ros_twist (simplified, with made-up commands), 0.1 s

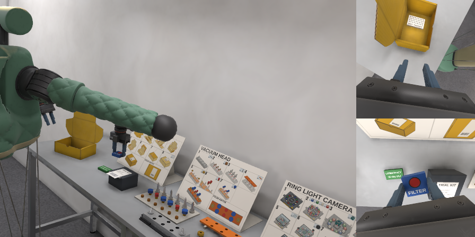R 535 -337 988, 0 0 -100, -7 -100 0, 55. L 632 275 1016, 0 -50 -86, -100 1 0, 40. Base. Camera -1049 -1395 1704, 88 40 -25, 43 -89 11

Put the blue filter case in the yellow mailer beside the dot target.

right_twist: {linear: {x: 0.107, y: 0.249, z: -0.007}, angular: {x: -0.01, y: 0.00, z: 0.04}}
right_gripper: {position: 0.051}
left_twist: {linear: {x: 0.000, y: 0.000, z: 0.000}, angular: {x: 0.00, y: 0.00, z: 0.00}}
left_gripper: {position: 0.040}
cmd_vel: {linear: {x: 0.000, y: 0.000}, angular: {z: 0.00}}
